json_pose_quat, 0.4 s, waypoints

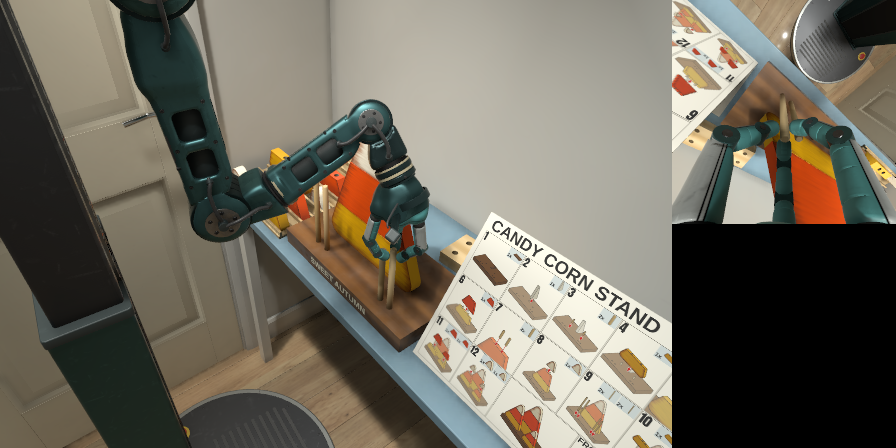R 359 -118 188, 1 6 -100, -29 96 5, 15, tips 0 -15 151, 14 8 151, -14 8 151. Base. Camera -55 -629 780, 39 67 -63, 86 -51 -2
{"arm": {"position": [0.359, -0.118, 0.188], "rotation": [0.009, -0.144, 0.989, 0.028], "gripper": 0.015, "thumb": [0.000, -0.015, 0.151], "index": [0.014, 0.008, 0.151], "middle": [-0.014, 0.008, 0.151]}, "base": [0.000, 0.000, 0.000]}

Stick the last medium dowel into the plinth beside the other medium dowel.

{"arm": {"position": [0.358, -0.116, 0.229], "rotation": [0.000, -0.144, 0.990, 0.000], "gripper": 0.019, "thumb": [0.000, -0.019, 0.152], "index": [0.015, 0.009, 0.152], "middle": [-0.015, 0.009, 0.152]}}
